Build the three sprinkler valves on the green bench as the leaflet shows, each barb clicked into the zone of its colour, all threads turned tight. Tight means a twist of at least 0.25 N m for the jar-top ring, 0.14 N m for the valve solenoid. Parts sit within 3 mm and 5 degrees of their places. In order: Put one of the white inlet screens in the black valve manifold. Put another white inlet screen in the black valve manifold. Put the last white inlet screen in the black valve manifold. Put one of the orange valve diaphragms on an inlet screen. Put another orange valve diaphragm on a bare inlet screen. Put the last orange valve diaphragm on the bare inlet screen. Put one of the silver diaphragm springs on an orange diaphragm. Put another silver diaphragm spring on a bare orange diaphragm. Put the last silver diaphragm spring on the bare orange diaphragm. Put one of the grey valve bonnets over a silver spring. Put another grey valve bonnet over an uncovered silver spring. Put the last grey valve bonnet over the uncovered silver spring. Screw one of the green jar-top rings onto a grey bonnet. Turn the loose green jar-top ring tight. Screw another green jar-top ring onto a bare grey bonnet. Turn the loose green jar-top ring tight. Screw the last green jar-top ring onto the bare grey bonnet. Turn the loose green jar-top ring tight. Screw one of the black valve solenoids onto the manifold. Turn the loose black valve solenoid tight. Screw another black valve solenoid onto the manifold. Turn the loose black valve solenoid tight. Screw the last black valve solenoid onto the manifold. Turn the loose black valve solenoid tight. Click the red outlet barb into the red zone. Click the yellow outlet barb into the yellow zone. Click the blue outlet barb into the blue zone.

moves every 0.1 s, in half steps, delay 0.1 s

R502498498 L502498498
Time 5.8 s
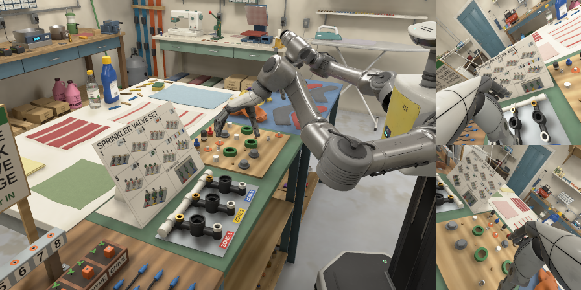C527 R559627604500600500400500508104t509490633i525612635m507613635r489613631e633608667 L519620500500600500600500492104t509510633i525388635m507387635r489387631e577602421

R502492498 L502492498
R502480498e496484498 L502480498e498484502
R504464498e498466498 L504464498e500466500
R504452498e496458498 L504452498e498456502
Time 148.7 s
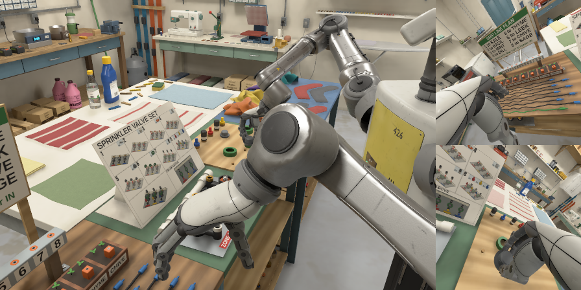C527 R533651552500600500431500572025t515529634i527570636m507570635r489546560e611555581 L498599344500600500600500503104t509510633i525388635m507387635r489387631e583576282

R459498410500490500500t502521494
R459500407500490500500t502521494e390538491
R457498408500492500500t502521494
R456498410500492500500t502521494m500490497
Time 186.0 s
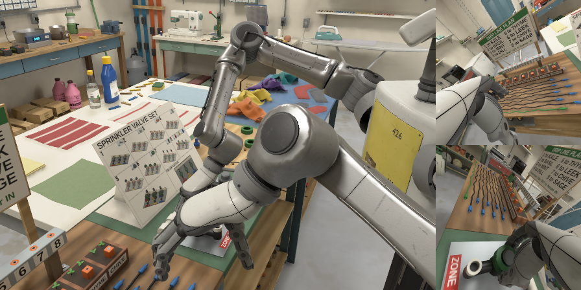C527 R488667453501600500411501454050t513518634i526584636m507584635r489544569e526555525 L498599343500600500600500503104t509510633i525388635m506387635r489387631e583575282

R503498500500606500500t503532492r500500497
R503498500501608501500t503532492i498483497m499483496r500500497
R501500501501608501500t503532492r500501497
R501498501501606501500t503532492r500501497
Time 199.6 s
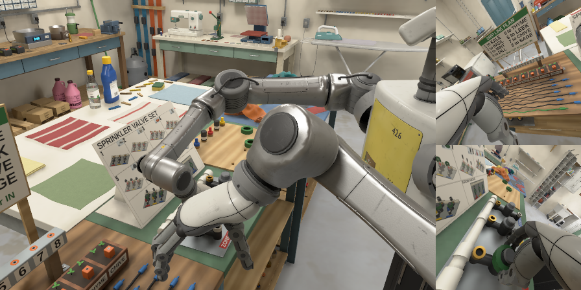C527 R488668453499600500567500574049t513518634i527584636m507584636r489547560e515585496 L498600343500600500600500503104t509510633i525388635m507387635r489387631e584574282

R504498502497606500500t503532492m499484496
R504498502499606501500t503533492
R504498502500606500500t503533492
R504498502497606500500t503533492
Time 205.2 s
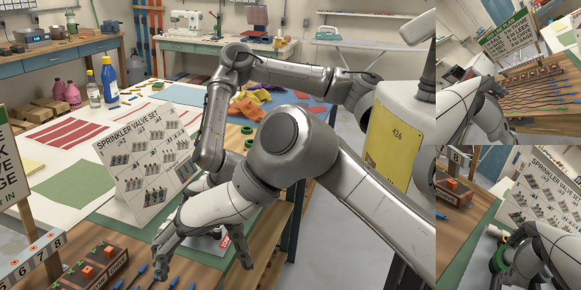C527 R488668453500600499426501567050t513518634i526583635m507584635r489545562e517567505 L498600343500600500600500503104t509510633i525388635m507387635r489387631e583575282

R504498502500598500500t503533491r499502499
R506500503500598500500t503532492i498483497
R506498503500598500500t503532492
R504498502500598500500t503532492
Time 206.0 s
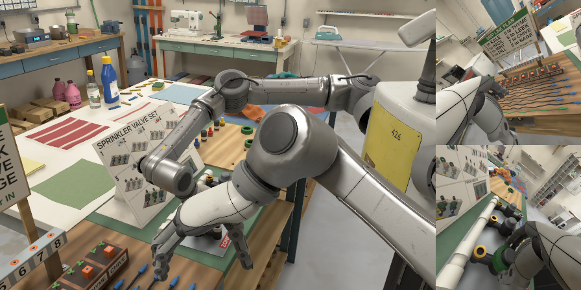C527 R488668453500600500565500576050t513518634i526583635m507584635r488547560e515585496 L498600343500600500600500503104t509510633i525388635m506387635r489387631e584574282

R504500502497600500500t503533492
R506500500499600501500t503533492
R506500500499598501500t503533492
R506500500496598501500t503533491i498484497
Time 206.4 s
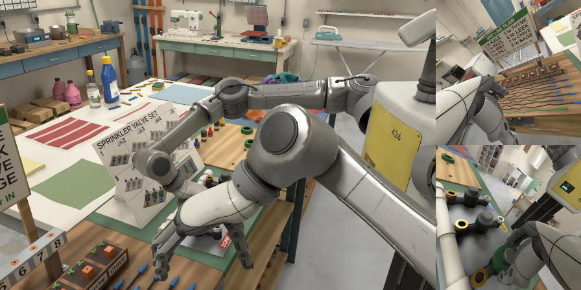C527 R488668453500600501599500510050t513517634i526583635m507584635r488547560e516593505 L498599344500600500600500503104t509510633i525388635m507387635r489387631e584574282

R503498500496590501500t503533491
R503498500497574500500t503533491m500486496
R503498500499560501500t503533491
R503498500499554501500t503533492
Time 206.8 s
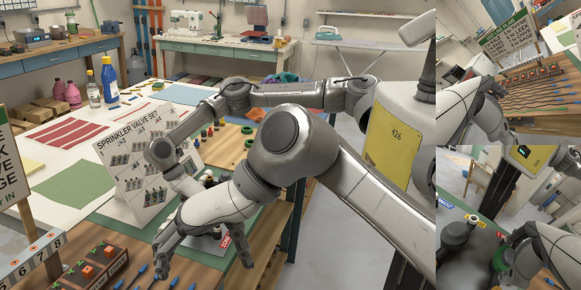C527 R488669453501600501581500442050t513517634i526582635m507583635r488547560e522596524 L498599344500600500600500503104t509510633i525388635m507387635r489387631e584574282

R501498499497542503500t503534491
R501498499497526503500t503534491
R503498500499518501500t503533492
R501498499499514501500t503533492
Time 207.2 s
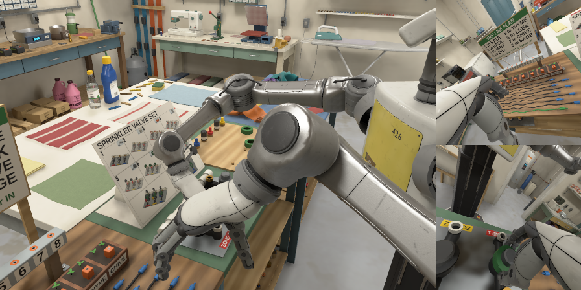C527 R488669453500600501564500423050t513517634i526582635m508584635r488547560e524596530 L498599344500600500600500503104t509510633i525388635m507387635r489387631e584574282

R501498499499512501500t503534491
R503498500500514500500t503534491
R501498501500516500500t503534491
R500498500499520501500t503534491
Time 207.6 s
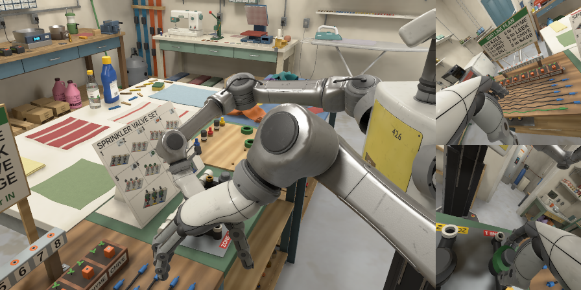C527 R488669453500600500555500416050t513517634i527581635m509584635r488547560e526596533 L498599344500600500600500503104t509510633i525388635m507387635r489387631e584574282

R500498500499522501500t504534491
R500498500500524500500t504534491
R500498500500520500500t504534491m498484496
Rt504534491
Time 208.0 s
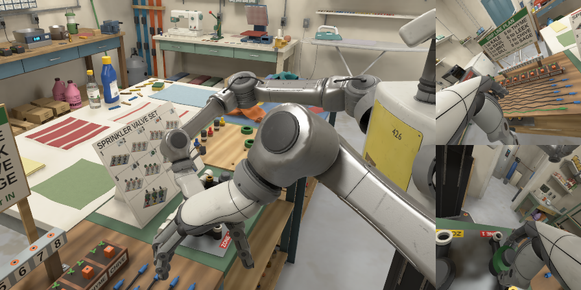C527 R488669453501600500545500411049t513517634i528581635m508584635r488547560e527596536 L498599344500600500600500503104t509510633i525388635m507387635r489387631e584574282

Rt504534491i495486497
Rt504534491
Rt505534491
Rt502518498i497493499m499492499
Rt500501500i501500500m500499500
Rt500499500m500501500
Ri500501500
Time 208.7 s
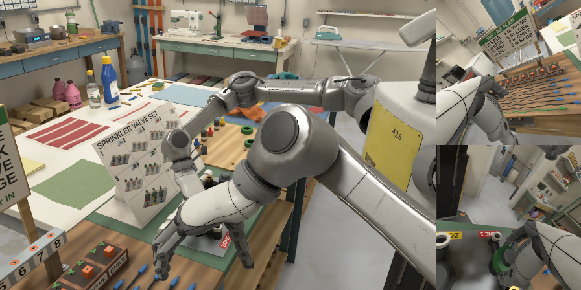C527 R488669453501600500542500409051t513516634i528582635m508584635r488547560e527596536 L498599344500600500600500503104t509510633i525388635m507387635r489387631e584574282

Rt500500499i499501500m500501500
Ri499501500m500501500
Rt499496500i500505500m500505500
Rt499494500i498509500m499507500r500498505
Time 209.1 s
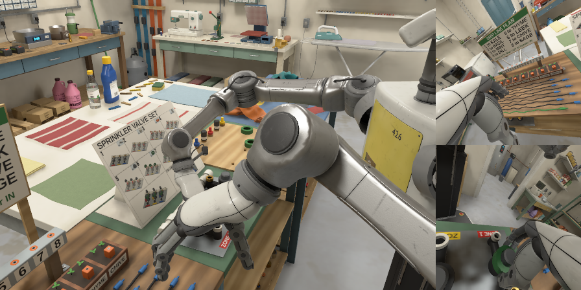C527 R488669453500600500541500409054t513514633i528584635m508586635r488547560e527595537 L498599344500600500600500503104t509510633i525388635m507387635r489387631e584574282

Rt499495501r501497507
Rt500499500i498503500m499502500r501497507
R503488500500484500500m499499500r500499506
R503468500500456500500t500502500r500500504
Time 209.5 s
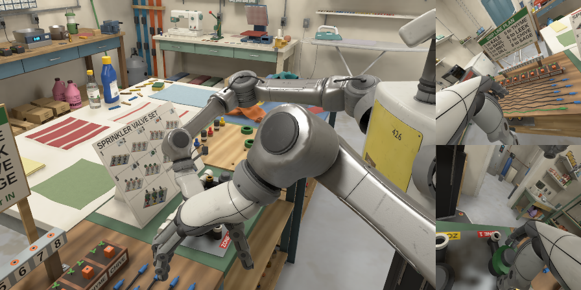C527 R488669453500600500540500409067t512509634i526592635m507592635r489544567e528595537 L498599343500600500600500503104t509510633i525388635m507387635r489387631e584574282

R501450501501428501500
R501438499501408501500
R507438510500400500500r500500501
R516446532501398499500
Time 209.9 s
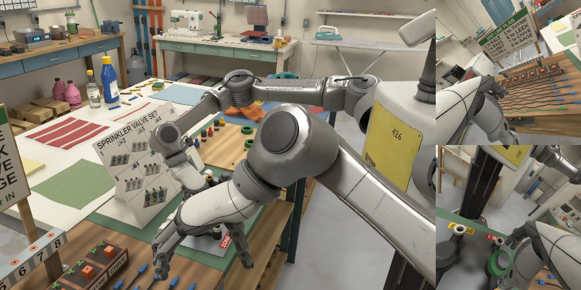C527 R488659453499600500579500439064t512511634i526591635m507591635r489544571e522591526 L498599344500600500600500503104t509510633i525388635m507387635r489387631e584574282

R525460559503406500500t500498500i499502500m500502500
R534474586503420500500
R541486602503434497500
R541494604503444497500e523466550
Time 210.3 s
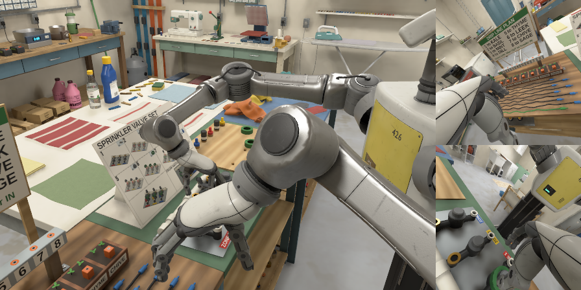C527 R492651465499600499600501504066t512510634i525592635m507592635r489544571e521583523 L498599343500600500600500503104t509510633i525388635m506387635r489387631e584574282

R540498603504450499500e527452552 Le491508503
R541498604503452500500e532454555
R541498604501452499500
R541498604503454497500e541462555
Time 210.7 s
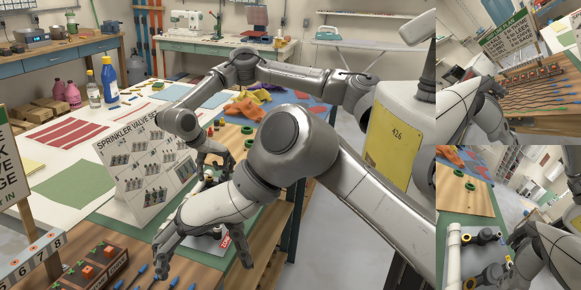C527 R501650487499600499591501542067t512509634i525593635m507593635r489544571e528574537 L498599343500600500600500503104t509510633i525388635m506387635r489387631e584575282

R541498604501454499500e545452551
R541498604501454499500
R542498603501454499500
R542498603501452499500
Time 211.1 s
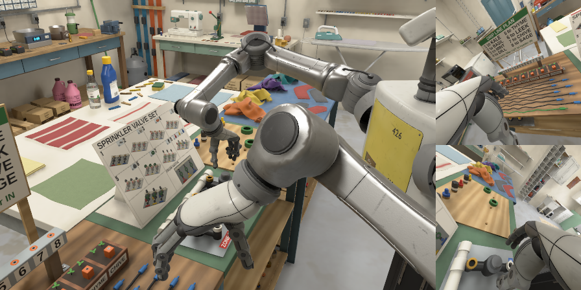C527 R509650510499600499570501571067t512509634i525593635m507593635r489544571e539565550 L498599344500600500600500503104t509510633i525388635m507387635r489387631e583575282

R542498603503452500500
R542498603503454500500
R541498602503454500500
R541498602501454499500
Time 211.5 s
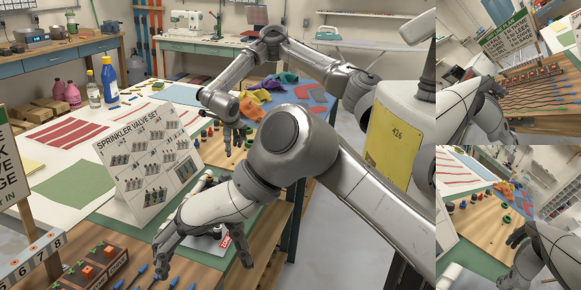C527 R518650532500600499541501591067t512509634i525593635m507593635r489544571e557561565 L498599344500600500600500503104t509510633i525388635m507387635r489387631e583575282

R542498603501454499500
R542498603501454501500
R542498603501452501500
R542498603501452501500
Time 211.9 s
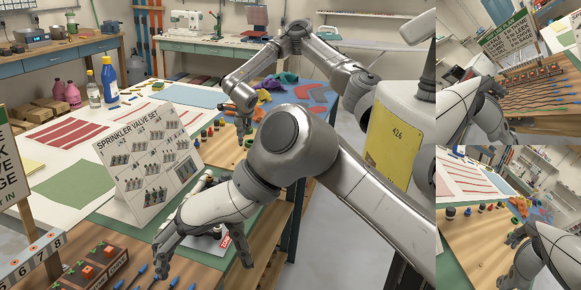C527 R526650555500600499507501600067t512509634i525593635m507593635r489544571e583558577 L498599344500600500600500503104t509510633i525388635m507387635r489387631e583575282

R541500602501454501500
R542502600501454501500
R541510596501456501500
R537522589501460501500e589502493
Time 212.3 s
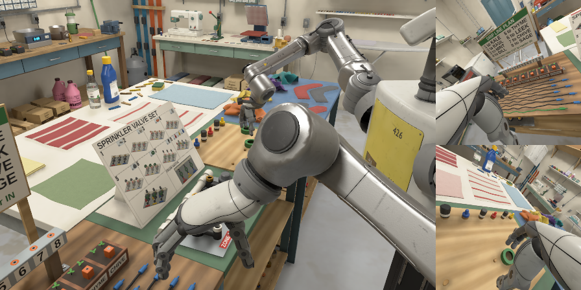C527 R535651577501600499471501596067t512509634i525593635m507593635r489544571e613558582 L498599344500600500600500503104t509510633i525388635m507387635r489387631e583575282

R530536573501466501500e555504494
R523548553500476503500
R515554533500486503500
R509554516501492501500
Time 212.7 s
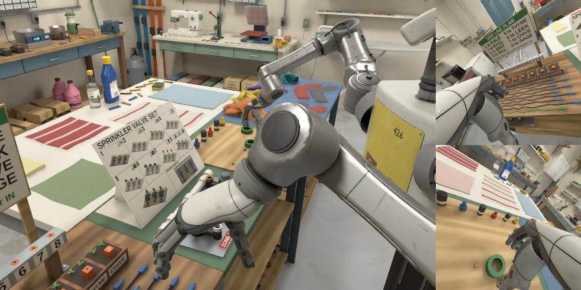C527 R541659593501600499448501586067t512509634i525593635m507593635r489544571e625558580 L498599344500600500600500503104t509510633i525388635m507387635r489387631e583575282

R504540504
R504516499
R504500499
hold
